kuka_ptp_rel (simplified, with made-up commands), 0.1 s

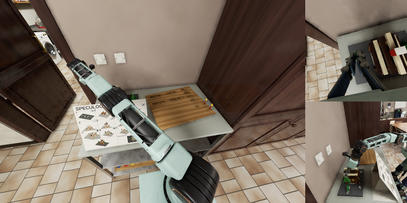R joints -40 70 -8 20 -12 66 41, 717 437 204, 50 0 -87, 0 -100 1, 6. Torso joints 354. Base. Camera 1 122 693, 71 -11 -70, -16 -99 0

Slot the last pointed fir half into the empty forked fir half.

PTP_REL {A1 -0.05, A2 0.35, A3 -0.05, A4 0.32, A5 -0.03, A6 -0.63, A7 0.23}
GRIP(0.0)
